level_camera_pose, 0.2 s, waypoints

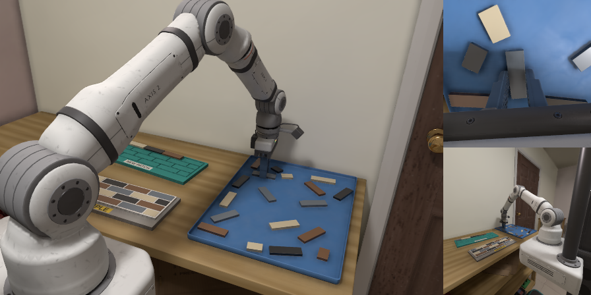R 149 529 983, 1 100 0, -32 0 -95, 21. Base. Camera 549, 2 42 91, 100 -4 0
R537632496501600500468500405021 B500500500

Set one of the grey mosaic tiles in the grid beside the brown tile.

R537632496501600500468501405000
